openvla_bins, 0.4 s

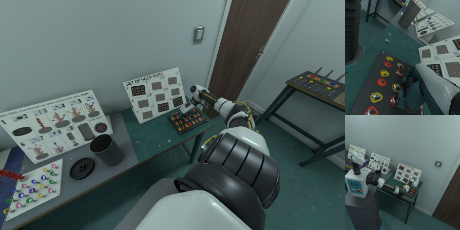R 93 25 852, 0 68 74, -97 19 -18, 11, tips 18 27 107, 18 63 108, 7 44 74, -10 40 66, -22 40 58. Base. Head -48 47. Camera 664, 0 -68 -74

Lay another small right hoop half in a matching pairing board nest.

95 133 104 129 135 135 22 128 129 128 128 128 128 128 128 129 128 128 128 128 127 128 128 128 128 128 128
